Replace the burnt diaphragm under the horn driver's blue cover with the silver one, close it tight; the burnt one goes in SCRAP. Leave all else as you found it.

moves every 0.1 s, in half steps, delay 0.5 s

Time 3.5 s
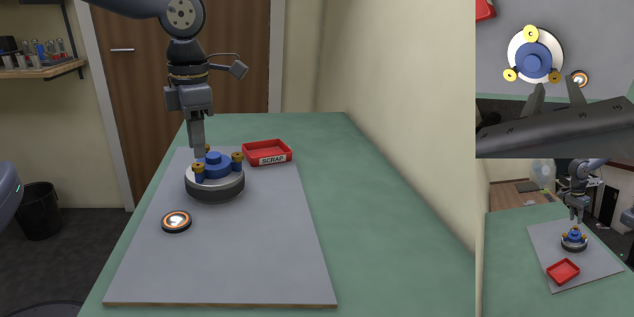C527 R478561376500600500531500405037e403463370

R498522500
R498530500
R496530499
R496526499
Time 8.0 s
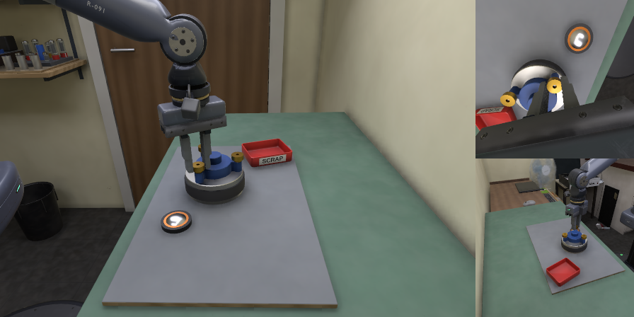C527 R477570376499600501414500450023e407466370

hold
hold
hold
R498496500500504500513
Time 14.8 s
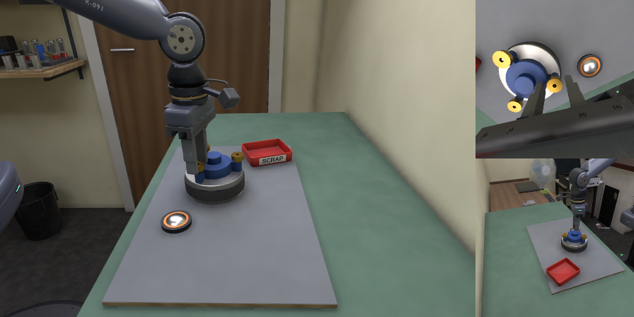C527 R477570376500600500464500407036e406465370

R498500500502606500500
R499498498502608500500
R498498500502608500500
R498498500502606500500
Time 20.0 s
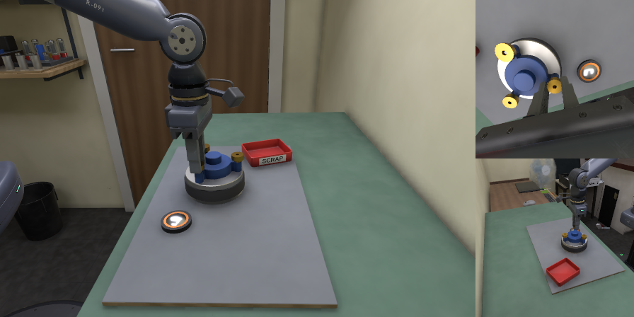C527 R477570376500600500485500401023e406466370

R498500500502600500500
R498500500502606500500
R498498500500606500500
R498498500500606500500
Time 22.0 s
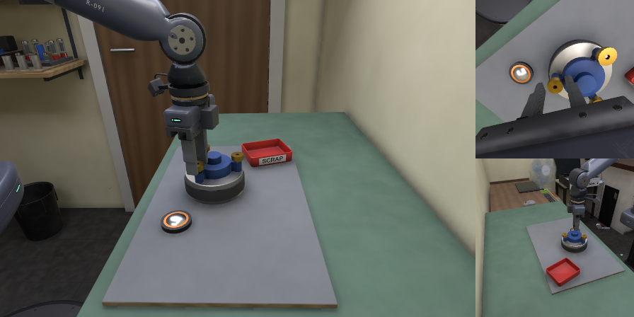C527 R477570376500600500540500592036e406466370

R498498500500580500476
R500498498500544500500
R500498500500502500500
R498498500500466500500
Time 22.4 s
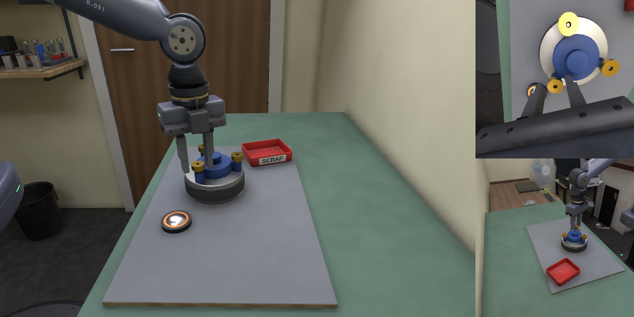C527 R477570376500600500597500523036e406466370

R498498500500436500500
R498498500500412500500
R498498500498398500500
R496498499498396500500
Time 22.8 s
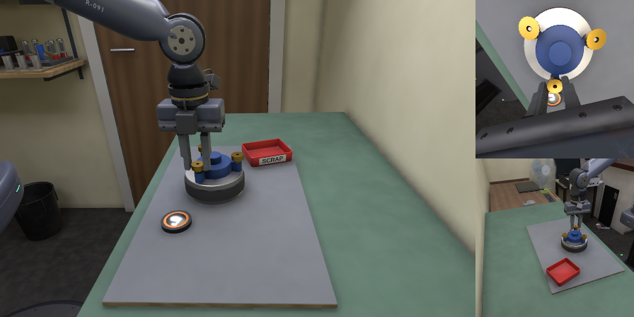C527 R477570376500600500599500488024e406466370

R496498499498392500500
R496498499498392500500
R496498499498394500500
R496498499498392500500
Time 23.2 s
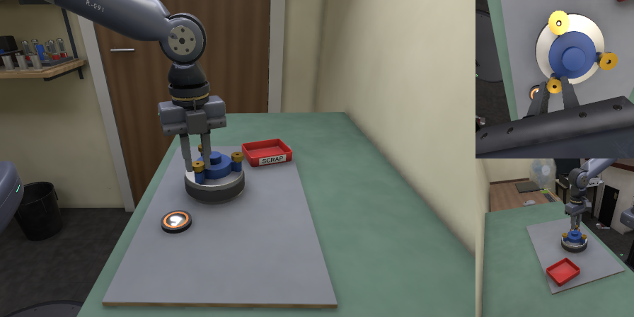C527 R477570376500600500592500539023e406466370

R496498499498392500500
R496498499498392501500
R497496497498392501500
R497496497498394500500
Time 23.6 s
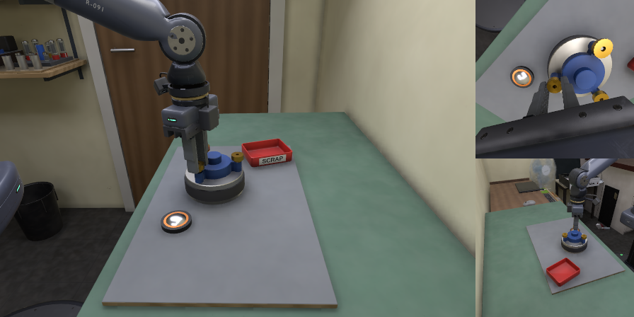C527 R477570376500600500525500597023e406465370

R497496497498392500500
R497496497498394500500
R497496497499392498500
R497496497497392497500
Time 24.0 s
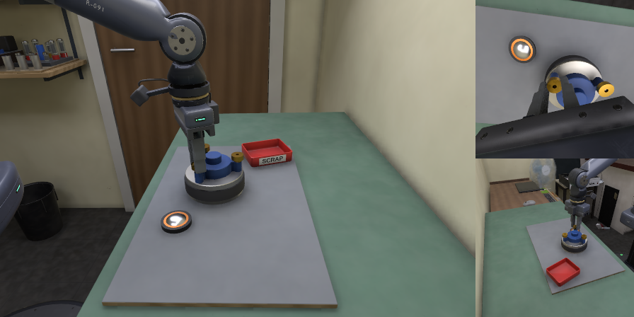C527 R477570376500600501455499590023e406466370

R497496497497392497500
R497496497498392500500
R499496498498394500500
R499496498499392498500
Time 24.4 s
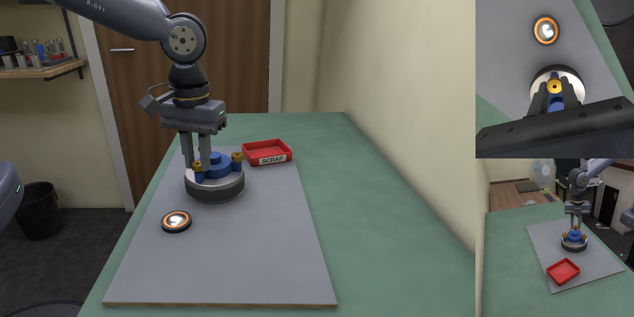C527 R477570376499600501404499530023e406466370

R499496498499392498500
R499496498498404500500
R499498498498420500500
R499498498500452500500
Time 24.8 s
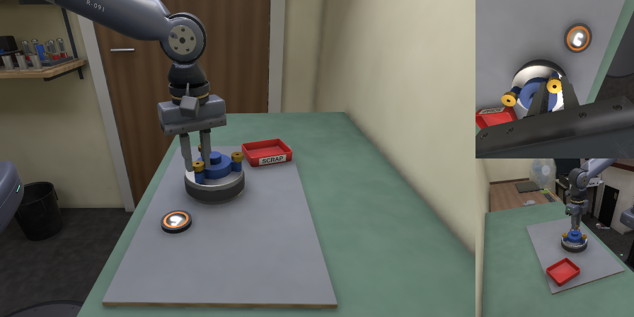C527 R477570376500600500413500451023e406466370

hold
R498498500500498500500
hold
hold
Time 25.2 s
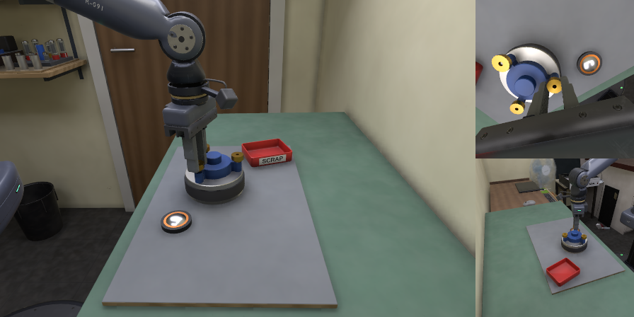C527 R477569376500600500471500404023e406465370

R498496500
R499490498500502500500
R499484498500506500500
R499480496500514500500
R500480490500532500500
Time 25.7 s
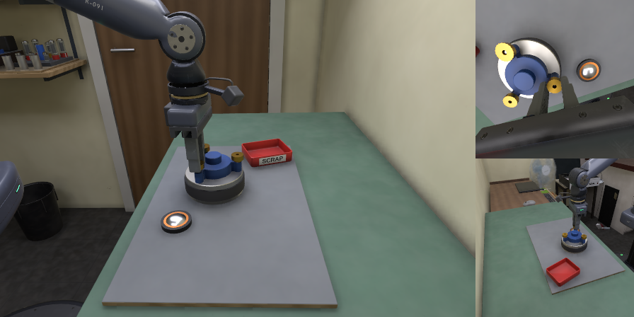C527 R477569376500600500484500401023e406465370

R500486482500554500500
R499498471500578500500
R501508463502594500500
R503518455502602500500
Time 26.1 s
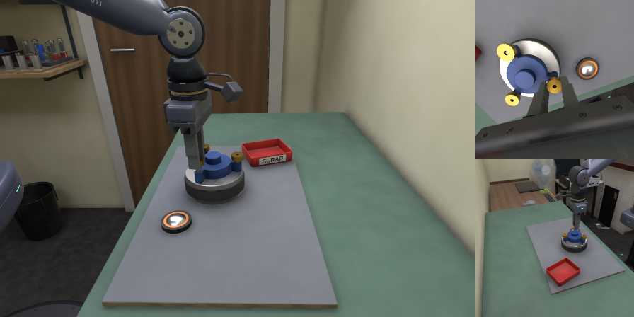C527 R477567376500600500479500402023e405464370

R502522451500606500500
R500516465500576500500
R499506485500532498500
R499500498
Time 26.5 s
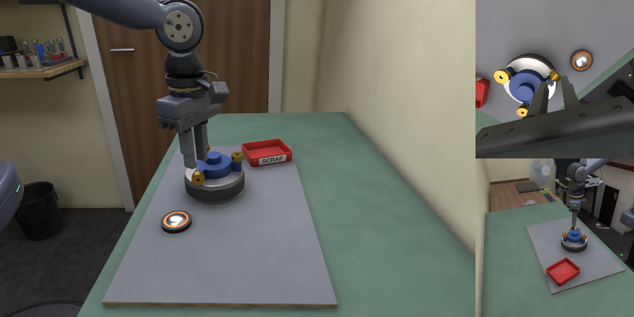C527 R477565371500600500438500421022e404464369

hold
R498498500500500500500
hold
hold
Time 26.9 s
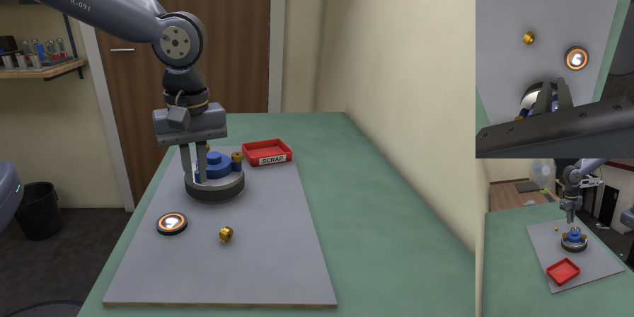C527 R478569363500600500404500474012e407466365

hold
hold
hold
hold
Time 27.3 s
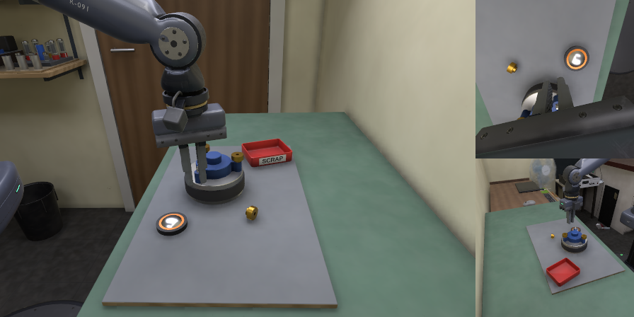C527 R478569363500600500403500475012e406466364

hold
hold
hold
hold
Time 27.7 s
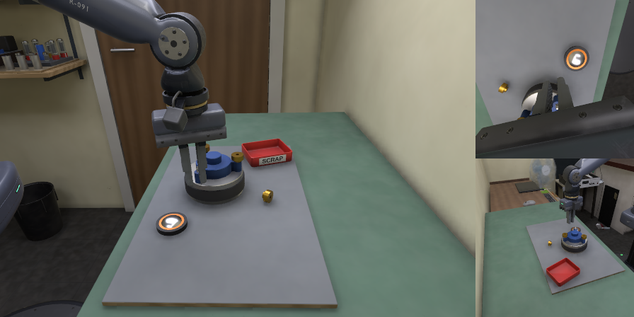C527 R478569363500600500403500475012e406466364

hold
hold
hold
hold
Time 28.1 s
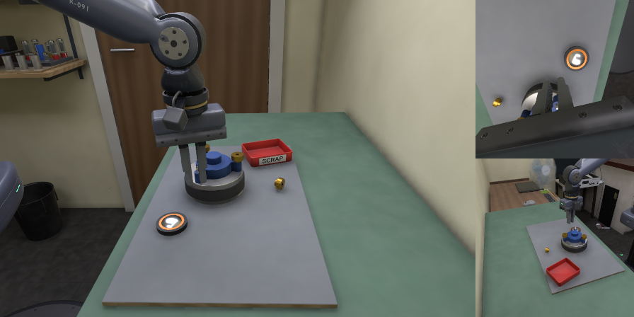C527 R478569363500600500403500475012e406466364

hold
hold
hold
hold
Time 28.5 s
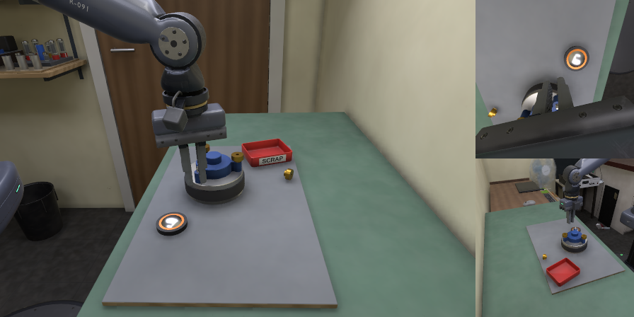C527 R478569363500600500403500474012e406466364

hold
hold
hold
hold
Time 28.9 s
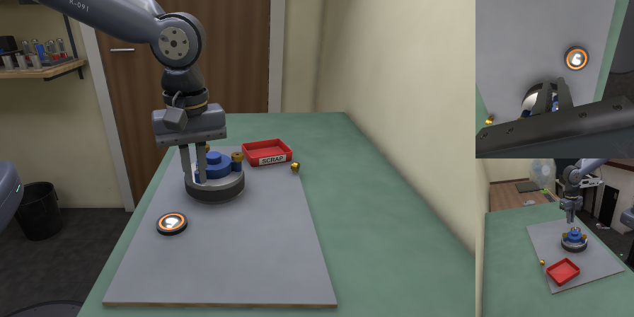C527 R478569363500600500403500474012e406466364

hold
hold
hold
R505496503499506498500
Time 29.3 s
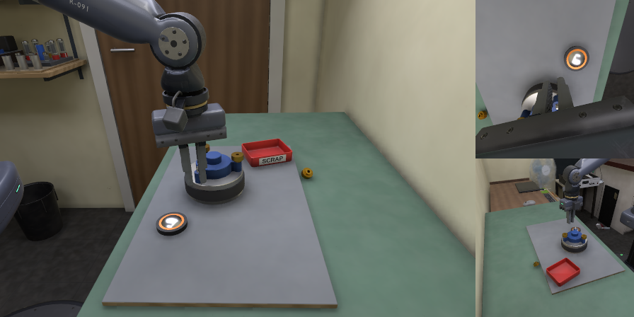C527 R478569363500600500403500474012e406466364

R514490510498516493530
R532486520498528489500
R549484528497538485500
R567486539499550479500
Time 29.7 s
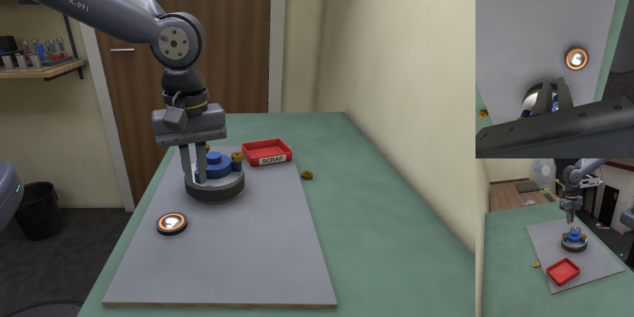C527 R478569363500600500403500474012e406466364

R581486548502558476500
R586486554504562474500
R587486556509564471500
R590486555516562469500
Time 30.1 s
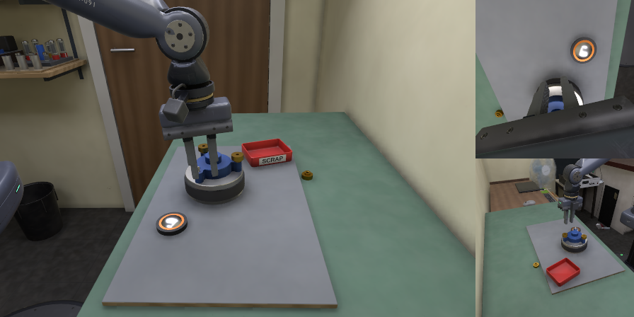C527 R483567366506600498401506490027e407466366

R590486555520562468500
R589486556522564468500
R586486554526562467500
R577494547530558470500
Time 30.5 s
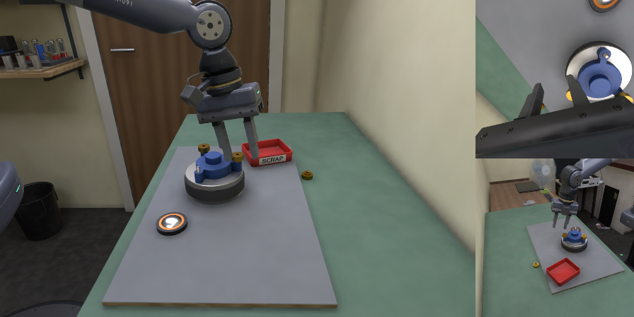C527 R504564379525597492412526539042e413472374

R568504543531558473500
R552524531532556477500
R534544521533554483500
R517560508529550491500
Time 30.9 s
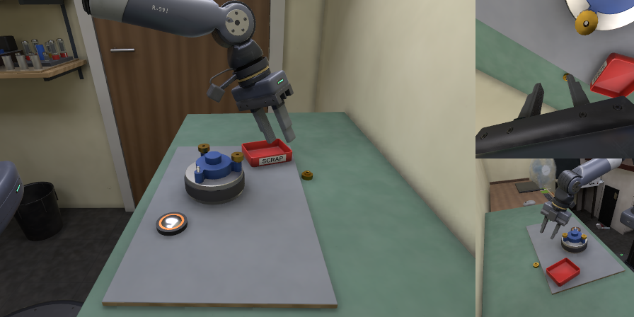C527 R524562391543590491448533579042e420481380

R504570501526548494500
R499560498522540495500
R499550498517530498500
R498526500509516498500
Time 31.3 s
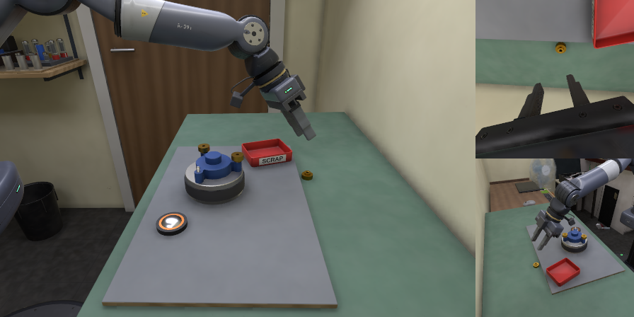C527 R536567398554584490491517598042e426491385

hold
hold
hold
R500502498500496500496
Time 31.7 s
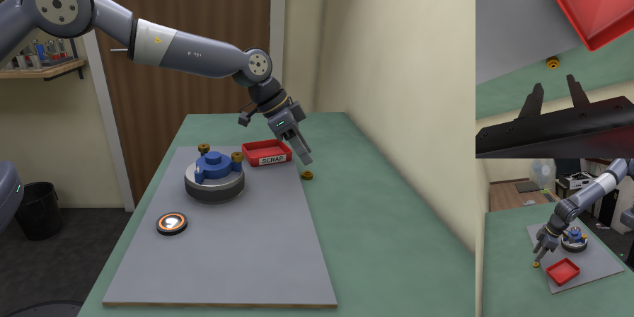C527 R537580399553584488521501598042e430499386

R502508500500492500500
R502516500500490500500
R502522500500490500500
R500524498500494500500
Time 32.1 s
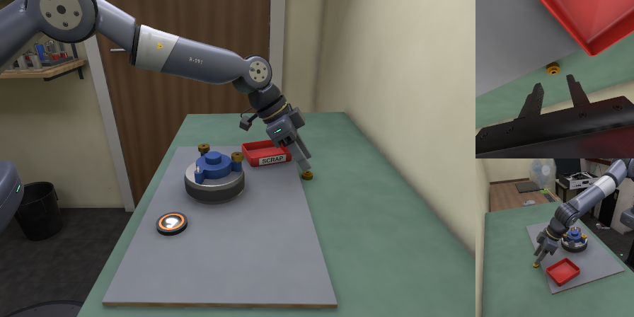C527 R537582399553584487523500597042e430499387

R499522498
R498516500500498500497
R500510500
hold
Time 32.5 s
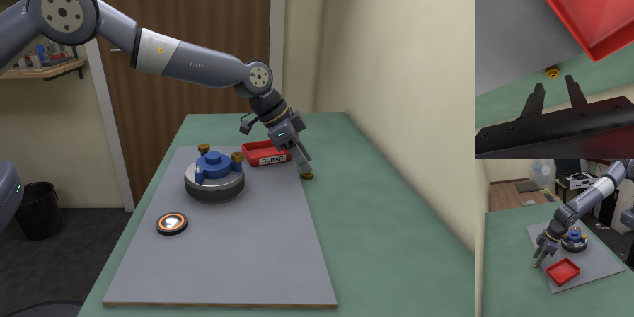C527 R537584399554584490518500598038e431500386

hold
R499498498500500500496
hold
R498498500500500500496
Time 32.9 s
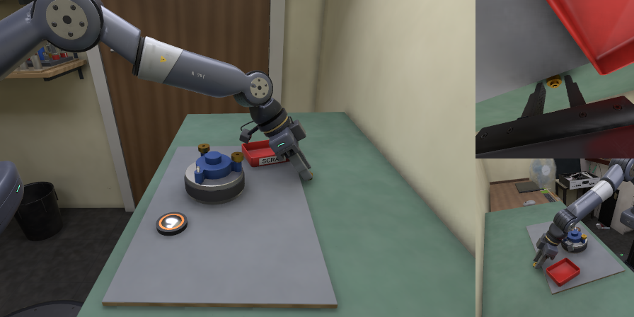C527 R538589399554584492515500599035e432503386

hold
R498498500500500500496
hold
R498498500500500500496
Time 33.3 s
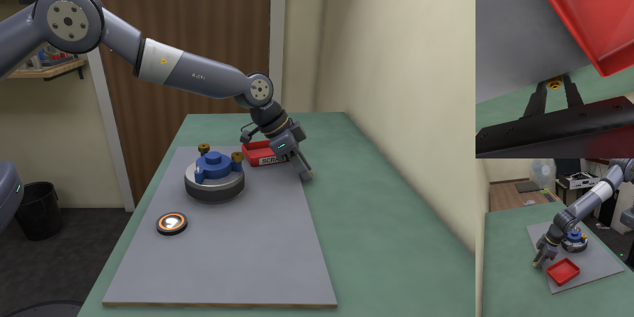C527 R538589399554584492515500599031e432503386

hold
hold
hold
R499494498
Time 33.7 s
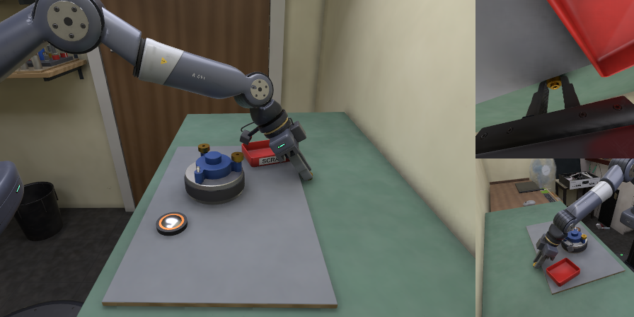C527 R538589399554584491515500599024e432503386

R499486498502502499500
R497474497506506499506
R493466494512510503500
R484464482520518509500
R473468467529526515500
R463478450535534519500
R454490435538538522500
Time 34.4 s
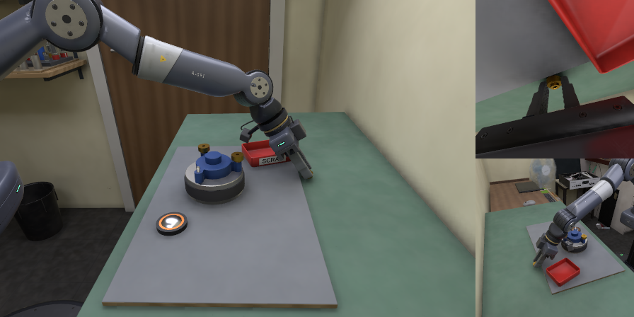C527 R538588399554584492516499599024e432502386

R447498428539540524500
R446498425539542524500
R447500428538540523500
R446500425539542524500
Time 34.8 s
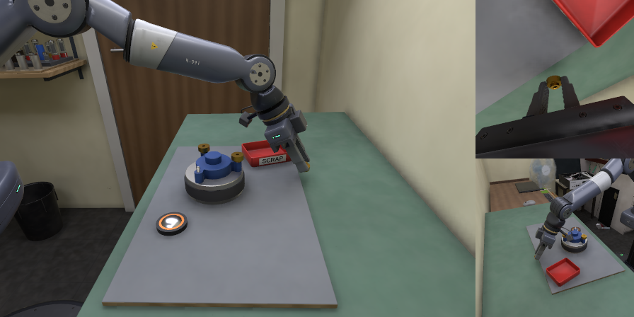C527 R534581394546589499533484593024e430497382

R448500426540542522500
R448500426540544522500
R449498428542544520500
R451496429543542519500
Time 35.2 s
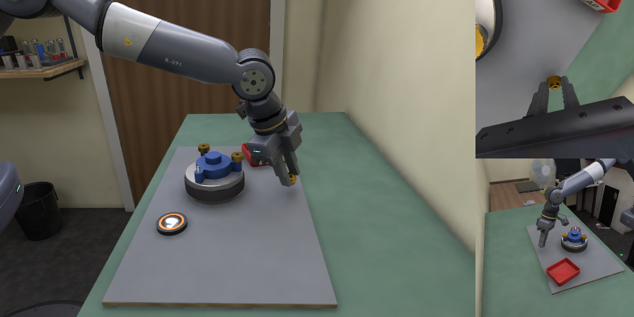C527 R522580379532594514563468571024e427490370

R450496426545544519500
R451496429545544517500
R452496427546546515500
R454496427546546515500
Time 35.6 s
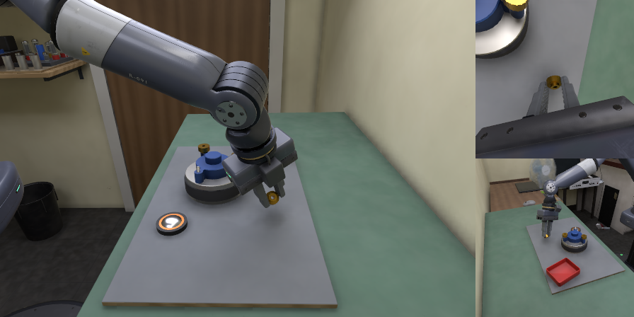C527 R511581363524591533587465535024e425486356

R458500434544540513500
R463504440545538511500
R472512454537532509500
R482520471527522507500
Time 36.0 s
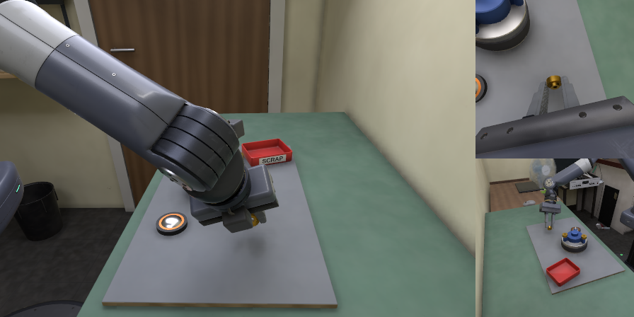C527 R501580347528579554596473492024e420485341

R491526487519514505500
R497524497512506503500
R498518501
R500510502
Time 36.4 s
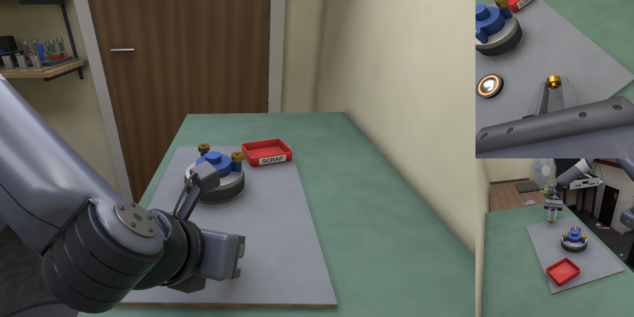C527 R493580333540562568589491456024e415487327

R500504500
hold
hold
hold
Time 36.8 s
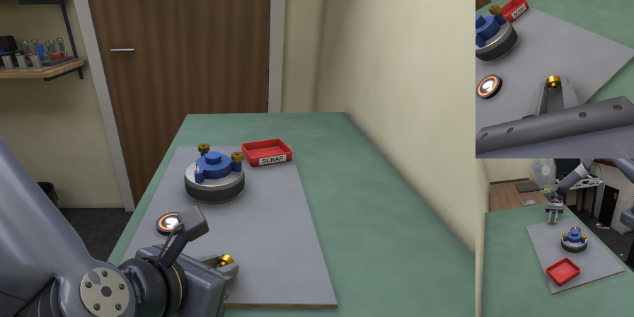C527 R491586330544554571585500447024e416493321

R498500501
R498498500500500502510
R498498500500500502508
hold
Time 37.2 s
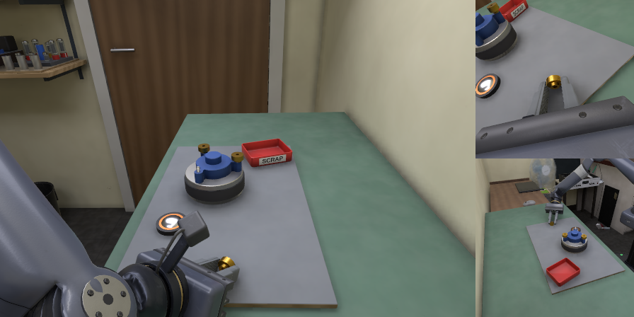C527 R491586330544554572585500447024e416494321

hold
hold
hold
R500496502498500500500
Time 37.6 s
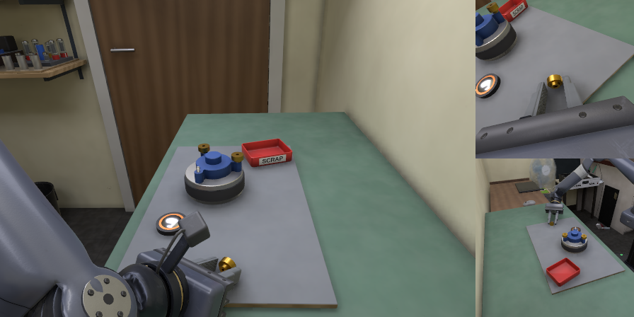C527 R491586330544554572585501447033e416494321

R500496502491500504500
R500496502483500510500
R500496502476500515500
R500496500471500518500
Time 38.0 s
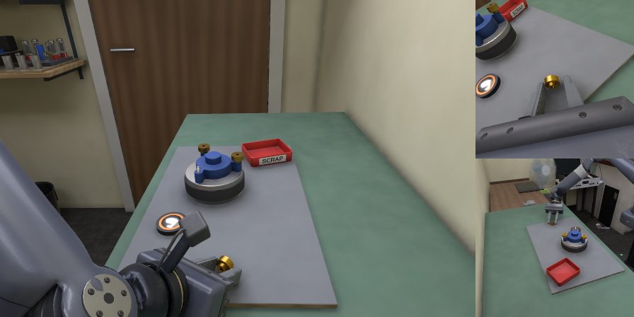C527 R491586330544554571585501447031e416494321

R500496502466500521500
R500496502464502522500
R500498502461502524500
R500498502459500525500
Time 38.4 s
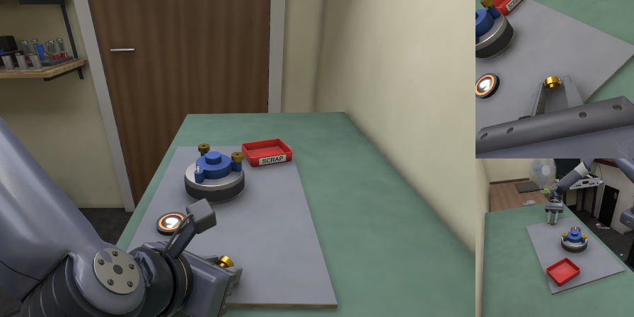C527 R491586330541563566585500447031e416491323

R499498504457500527500
R499498504456500529500
R500500502454500528500
R498500501454500528500
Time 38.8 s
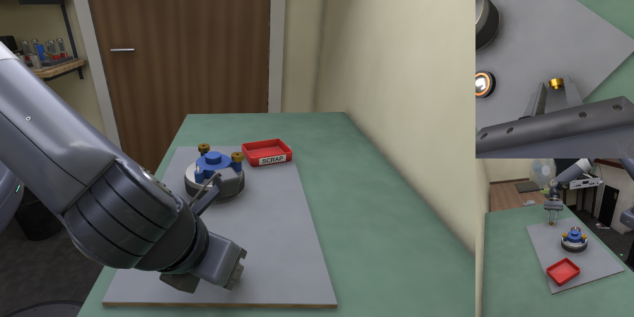C527 R491586330529583547585500447031e415484331

R498500501456500529500
R500502500457500527500
R500502500459502525500
R498500501461502524500
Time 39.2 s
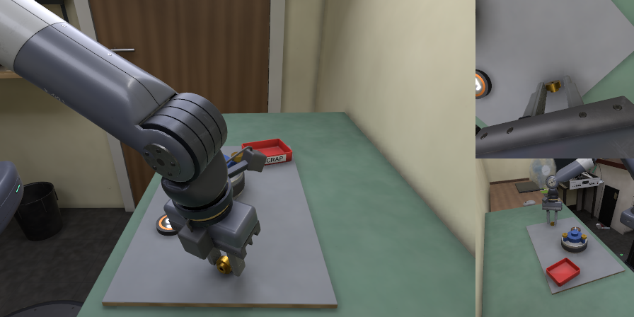C527 R492586331510598517585500447031e418482341

R496500501464500522500
R496500499471500520500
R498502500476500515500
R498502500481500512500
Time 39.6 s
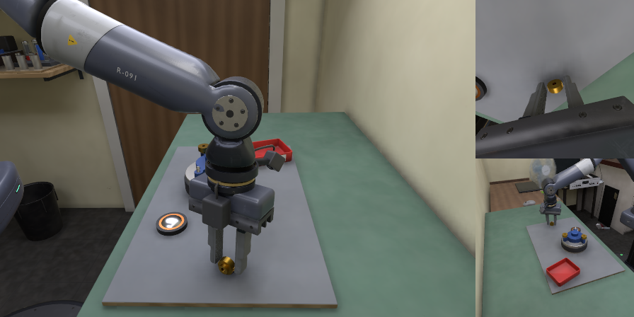C527 R492586331488597480585500447031e426488354

R498500500488500507500
hold
R498498500
hold
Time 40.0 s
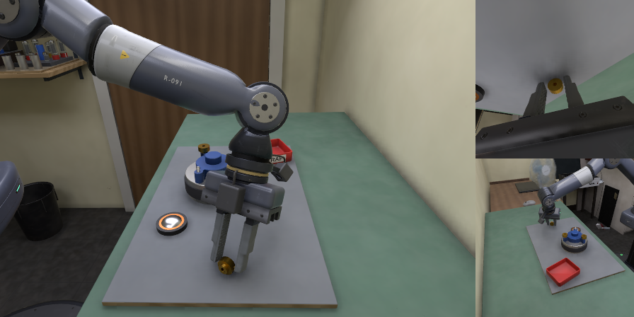C527 R492586331475588460585500447031e431496359

hold
hold
R496498499500500500496
hold
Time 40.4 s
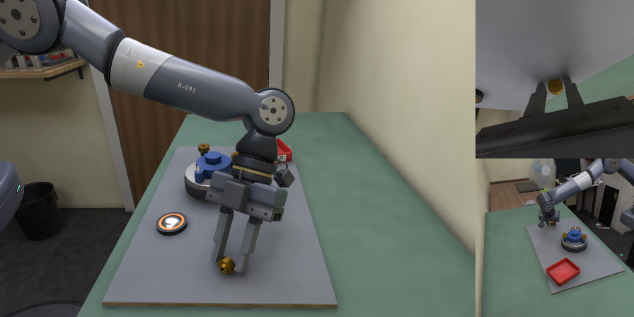C527 R492586331471584454585500447031e433500362

R498500500500500500496
hold
R498498500500500500496
R498498500
R498498500500500500496
R498494500
